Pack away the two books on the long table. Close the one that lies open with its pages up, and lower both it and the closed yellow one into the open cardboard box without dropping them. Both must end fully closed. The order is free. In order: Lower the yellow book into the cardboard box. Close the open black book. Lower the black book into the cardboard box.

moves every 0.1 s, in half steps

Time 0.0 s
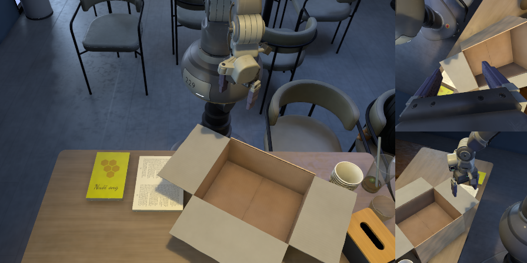C549 R536664426500600500572500431094e528545484

hold
R487506494498498501500
R469518484498494501500
R438534471497490502500
R411548457494484502500
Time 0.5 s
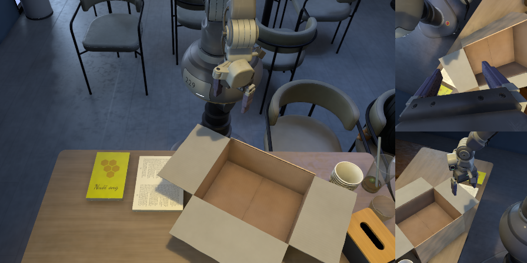C549 R530667423499600499575500434094e527546482

R387558446491480504500
R372562442489476505500
R366562439489472505500
R362562437489470505500
R360562438487470506500
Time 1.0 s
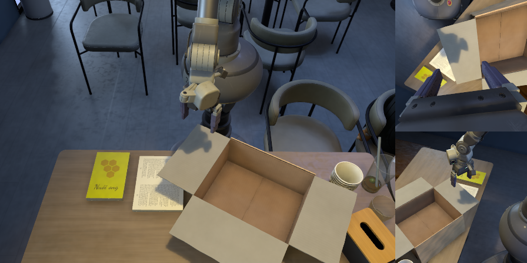C549 R506680411498600493585498448094e516553468

R360562438487472506500
R360564440487472506500
R360564440486472504500
R361566442486470504500
R362568441486472504500
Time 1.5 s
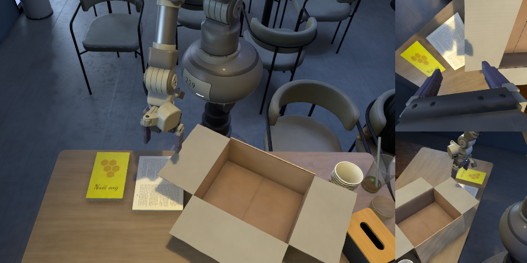C549 R478692399498599484594497466094e496565458

R365572442487472506500
R367576440487474506500
R370578441487474506500
R372582442489474505500
R375588442489474505500
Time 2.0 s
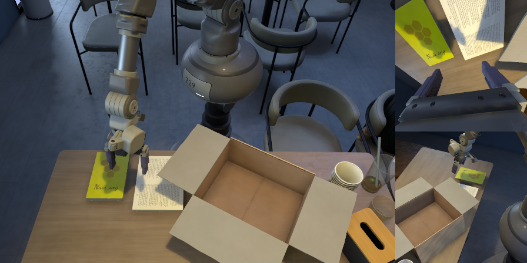C549 R452708387498597477599498484094e475585453

R381594441489476505500
R394602442489478505500
R409606444489480505500
R432600453491484504500
R456586464492488503500
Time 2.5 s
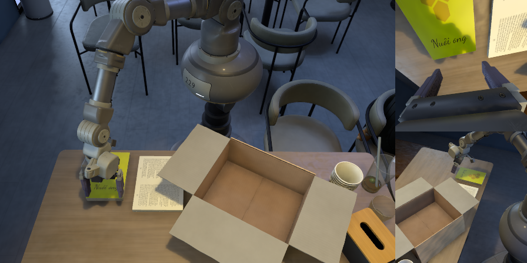C549 R433728377500596471600499499094e461613452

R477562475
hold
hold
R501504497
hold
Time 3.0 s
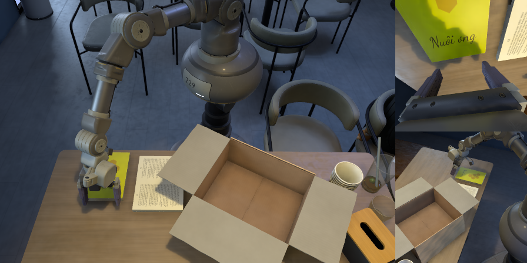C549 R431734374500595469600500501094e459624451

R500500500
hold
R501510502
R501528502
R501536502
R500532504
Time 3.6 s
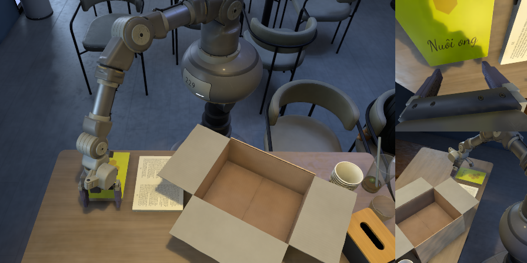C549 R432738374500595469600500501094e459626450

R501520509
R499508517
R498502530
R497498547
R496496564
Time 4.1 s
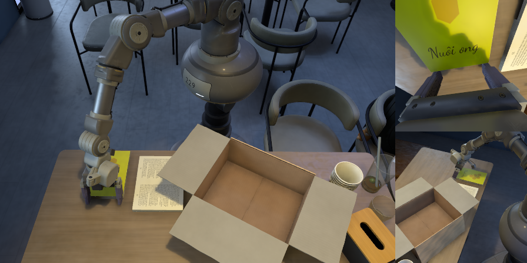C549 R431740379500595469600500501094e458626452

R495498581
R495498581
R496498571
R497498552
hold
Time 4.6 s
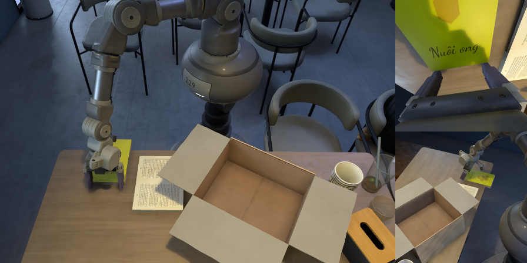C549 R430739393500595469600500501094e453618460

hold
hold
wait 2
R500484493
R501468487499500498500
R503446498494504490500
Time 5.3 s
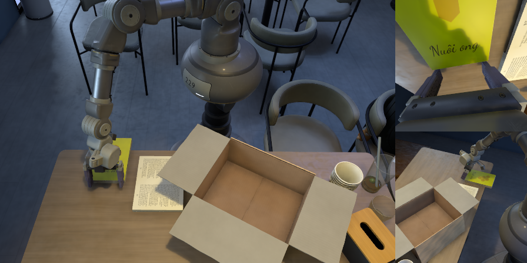C549 R430737393500595469600500501094e453617461

R504434521486508478500
R505420559481508467500
R507410593476504459500
R511410617476498451500
R511418636475494447500
